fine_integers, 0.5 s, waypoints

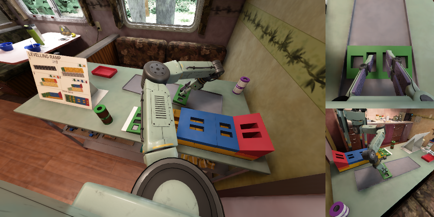R 825 19 40, 8 58 -81, 99 -14 0, 32. Base. Head 14 50. Camera 231 19 543, 62 15 -77, 24 -97 0
82525,1861,4005,-20016,-17432,-6519,3171,0,0,0,2430,8730

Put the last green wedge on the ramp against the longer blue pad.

82525,1861,3405,-20026,-17443,-6523,3172,10,-71,0,2421,8731
